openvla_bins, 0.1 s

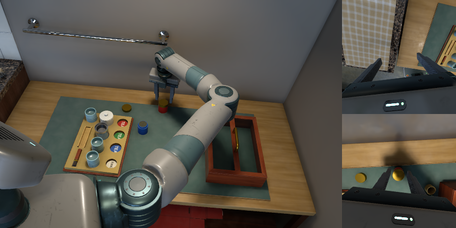R -32 -74 1351, -4 58 81, 97 23 -12, 58. L -732 -64 990, -8 68 73, 96 -14 24, 128. Base. Camera 1015, 8 -68 -73

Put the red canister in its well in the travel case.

127 132 127 128 128 128 115 128 128 128 128 128 128 255 128 128 128
